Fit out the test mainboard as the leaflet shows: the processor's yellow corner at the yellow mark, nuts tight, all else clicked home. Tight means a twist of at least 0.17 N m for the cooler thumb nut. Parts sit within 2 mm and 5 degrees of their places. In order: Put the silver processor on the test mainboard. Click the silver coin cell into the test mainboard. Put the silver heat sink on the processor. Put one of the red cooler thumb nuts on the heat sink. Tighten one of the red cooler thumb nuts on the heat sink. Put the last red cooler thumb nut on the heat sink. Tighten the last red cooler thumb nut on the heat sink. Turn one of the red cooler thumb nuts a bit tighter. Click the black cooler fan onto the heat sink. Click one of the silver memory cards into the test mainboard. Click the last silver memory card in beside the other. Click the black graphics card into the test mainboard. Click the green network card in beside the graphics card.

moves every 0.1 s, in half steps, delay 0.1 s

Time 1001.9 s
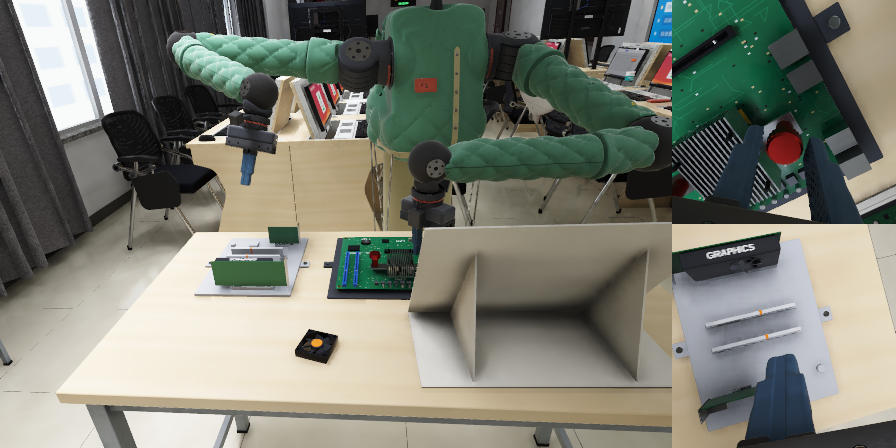C526 R438580483478592467403481513000e381506604 L540616450500600501578500438031e665565471

L502496504498390501500
L503496501498390501500
L503498501500392500500
L501498502500390500500
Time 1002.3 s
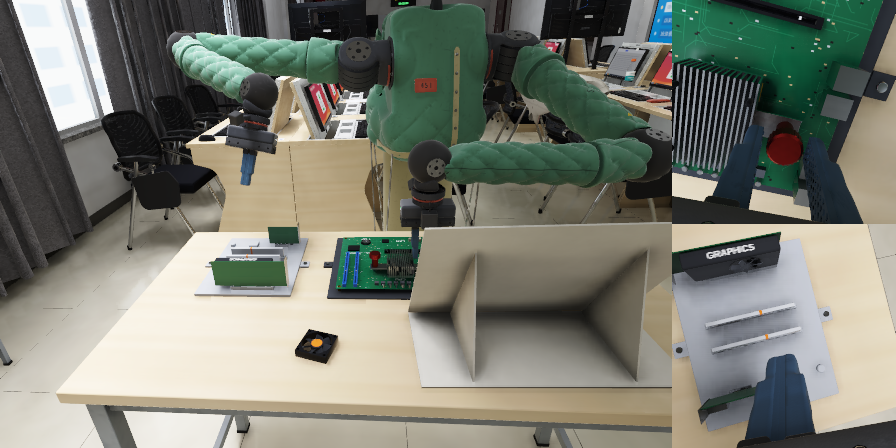C526 R438580483478592467403481513000e381506604 L540616450500600500599500512031e664572474

L501498502500390500500
L501496502500390500500
L504498503500396500500
L502498504499434498500
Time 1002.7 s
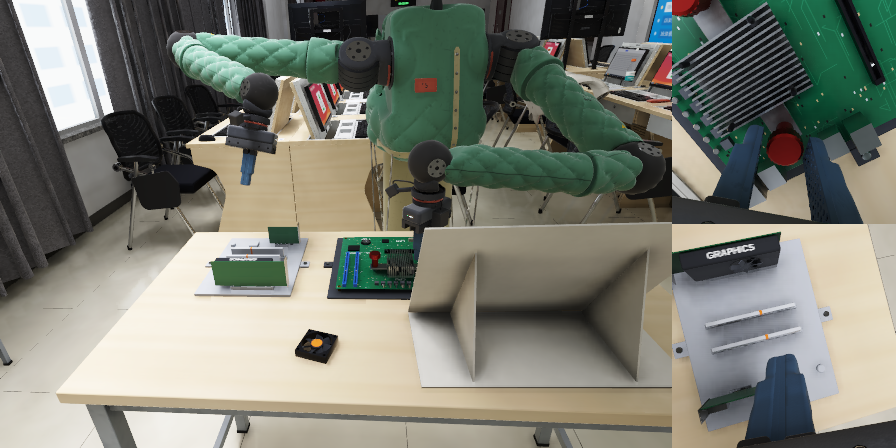C526 R438580483478592467403481513000e381506604 L540616450500600500562500579031e663581477

L501498502499474498500
L501498502
L503498501500500500469
hold
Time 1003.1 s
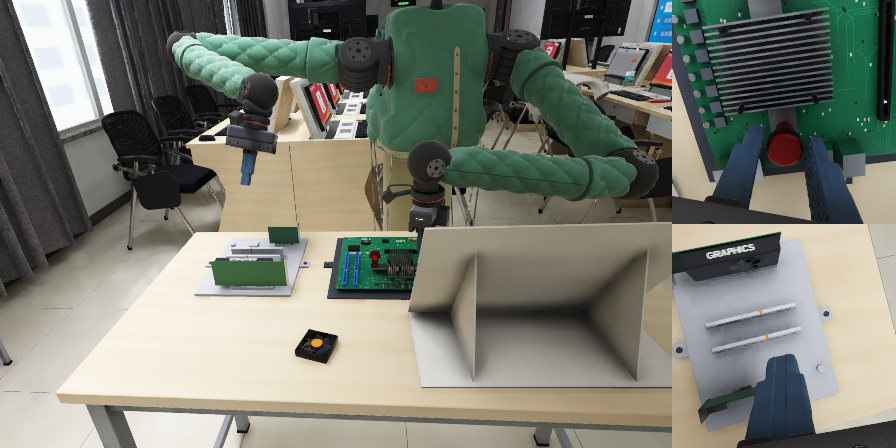C526 R438580483478592467403481513000e381506604 L540616450501600500545500589031e662582477

hold
hold
L501496502498508501500
L501496502500544500500
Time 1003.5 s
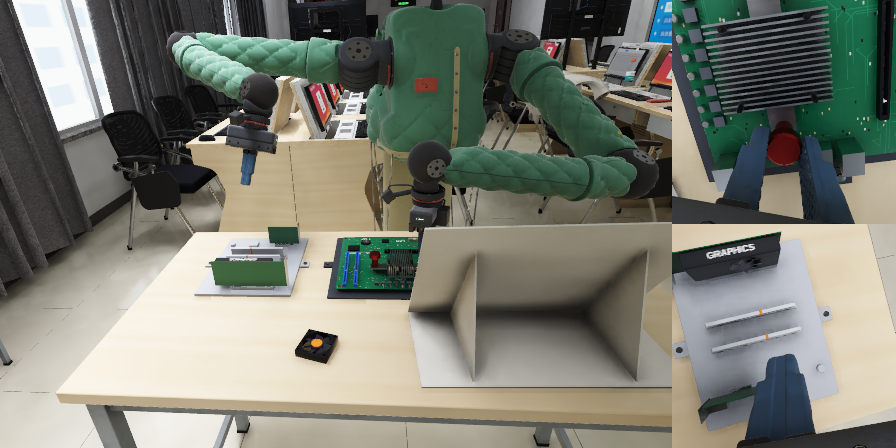C526 R438580483478592467403481513000e381506604 L541616450501600500545500589023e662582477

L501496502500584500500
L501496502501606502500
L501496502500610500500
L501496502500608500500
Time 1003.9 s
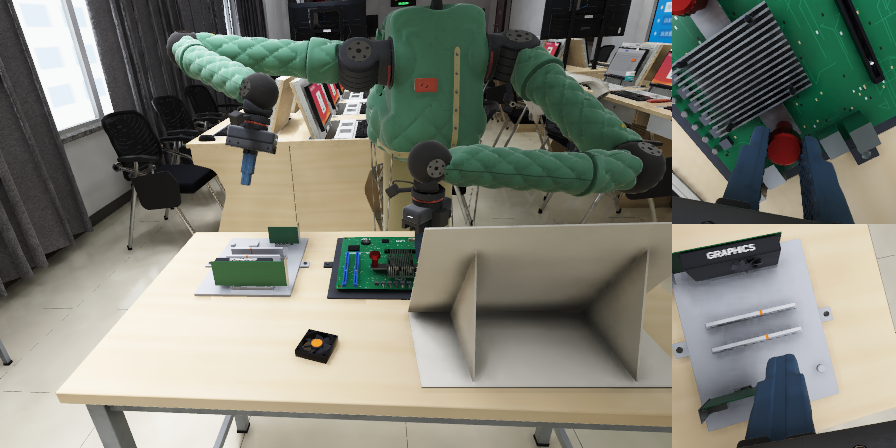C526 R438580483478592467403481513000e381506604 L541616450500600500587500549023e664574474

L501496502500610500500
L501496502500610500500
L501496502500608500500
L501496502500610500500
